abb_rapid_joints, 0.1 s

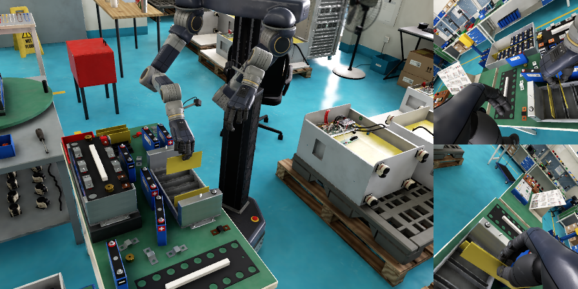R joints 11 43 -63 80 42 -60 -13, 501 84 207, 9 0 -100, 45 89 5, 0, tips 15 40 125, 24 54 125, 7 54 126, -10 42 57, -22 41 52. L joints -42 39 59 130 -22 -112 -37, 412 231 355, 0 0 -100, -100 0 0, 40, tips 15 -19 124, 24 -74 126, 6 -74 125, -10 -40 66, -21 -39 59. Torso joints 750. Base. Camera 1357 713 962, -72 -42 -55, -53 84 6
T_ROB_R: MoveAbsJ [10.7,42.9,-63.2,79.6,41.7,-59.9,-13.3], vmax, fine, tool0;
T_ROB_R: g_MoveTo 0.0;
T_ROB_R: Set_thumb [14.9,39.9,125.2];
T_ROB_R: Set_index [23.5,53.9,125.4];
T_ROB_R: Set_middle [6.6,53.9,125.6];
T_ROB_R: Set_ring [-10.4,42.4,57.3];
T_ROB_R: Set_little [-21.9,41.0,52.0];
T_ROB_L: MoveAbsJ [-41.5,39.4,59.0,129.9,-21.6,-112.2,-37.2], vmax, fine, tool0;
T_ROB_L: g_MoveTo 40.1;
T_ROB_L: Set_thumb [15.1,-19.2,124.0];
T_ROB_L: Set_index [23.5,-74.1,125.6];
T_ROB_L: Set_middle [6.2,-74.3,125.3];
T_ROB_L: Set_ring [-9.8,-40.3,66.4];
T_ROB_L: Set_little [-20.9,-39.3,59.2];
Set_torso [749.7];
Set_base [0.0,0.0,0.0];

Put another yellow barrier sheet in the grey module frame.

T_ROB_R: MoveAbsJ [7.2,40.3,-64.1,71.2,40.1,-50.9,-15.0], vmax, fine, tool0;
T_ROB_R: Set_thumb [15.3,48.5,122.7];
T_ROB_R: Set_index [22.8,50.5,124.4];
T_ROB_R: Set_middle [5.8,49.9,123.4];
T_ROB_R: Set_ring [-10.6,42.6,57.1];
T_ROB_R: Set_little [-21.5,41.0,51.8];
T_ROB_L: MoveAbsJ [-41.7,39.3,59.0,130.0,-21.5,-112.2,-37.1], vmax, fine, tool0;
T_ROB_L: g_MoveTo 40.2;
T_ROB_L: Set_thumb [15.2,-19.0,124.0];
T_ROB_L: Set_index [23.3,-74.1,124.8];
T_ROB_L: Set_middle [6.1,-74.5,125.9];
T_ROB_L: Set_ring [-10.1,-40.2,65.9];
T_ROB_L: Set_little [-21.1,-39.2,59.5];
Set_base [0.0,-0.1,0.0];
